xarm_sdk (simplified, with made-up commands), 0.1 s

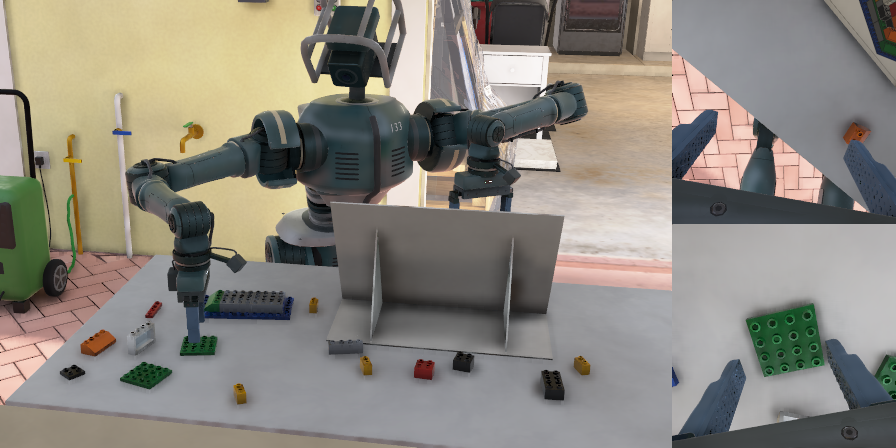R 456 -491 44, -1 1 -100, 95 -31 -1, 70. L 389 138 141, 0 -1 -100, 0 -100 1, 110. Base. Camera 1867 -757 737, -88 34 -33, 36 93 1
right.set_servo_cartesian([455.9, -491.4, 43.6, -179.3, -0.2, 71.7])
right.set_gripper_position(544)
left.set_servo_cartesian([388.7, 138.3, 140.7, 179.7, 0.2, 0.1])
left.set_gripper_position(850)
base.move(0.0, 0.0, 0.0)

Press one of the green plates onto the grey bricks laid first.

right.set_servo_cartesian([458.9, -493.9, 33.6, -179.7, 0.1, 71.9])
left.set_servo_cartesian([388.5, 138.3, 140.0, 179.7, 0.3, 0.1])
base.move(-0.1, 0.0, 0.0)
